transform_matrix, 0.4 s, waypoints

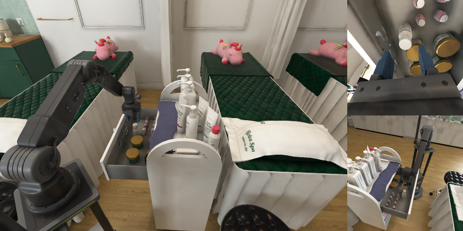R 442 320 772, 0 1 -100, 69 -73 0, 52. Camera 78 -436 1401, 54 59 -60, 74 -67 0
matrix: 0.725 0.688 0.004 0.442 0.688 -0.725 0.008 0.320 0.009 -0.003 -1.000 0.772; gripper: 0.052

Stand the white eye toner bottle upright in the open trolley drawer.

matrix: 0.725 0.688 0.000 0.442 0.688 -0.725 0.004 0.320 0.003 -0.003 -1.000 0.840; gripper: 0.094
